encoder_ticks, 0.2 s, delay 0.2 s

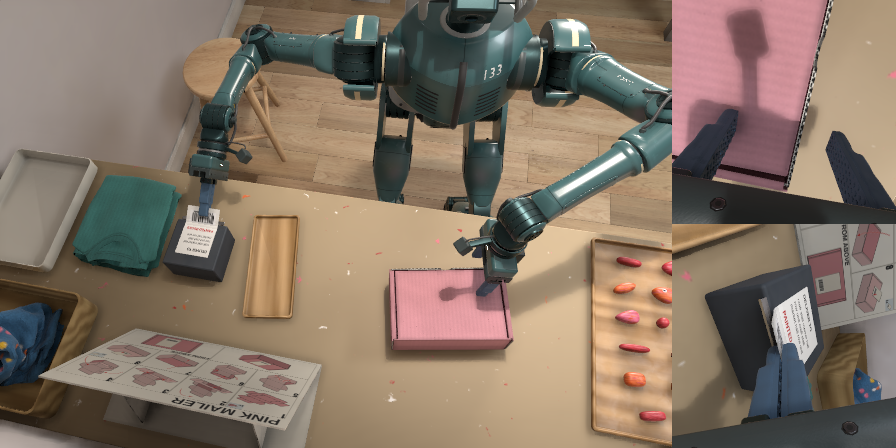R joints 125 127 -114 121 -108 43 -86, 385 -541 90, 88 -9 -47, 46 -5 88, 0. L joints 122 23 -120 95 -61 62 -28, 486 62 88, 10 -17 -98, -99 -6 -9, 76. Torso joints 246. Base. Camera 892 -122 1114, -43 -11 -90, -10 99 -7
3469,3494,753,3430,816,2533,1065,0,3439,2315,677,3125,1359,2757,1729,76,246,0,0,2048

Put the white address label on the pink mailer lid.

3467,3488,760,3428,821,2543,1068,0,3429,2313,677,3116,1366,2761,1721,76,245,0,0,2048
